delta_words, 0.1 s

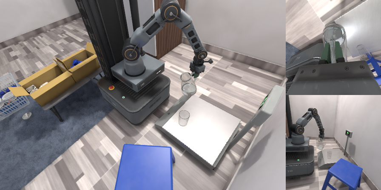R 312 721 802, -1 100 -1, 44 0 -90, 13. Camera 1044, -8 74 66, 99 11 0

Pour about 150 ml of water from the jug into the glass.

R left 6 up 16 near 53 tipaway 3 ccw 5 tipright 6 close 13
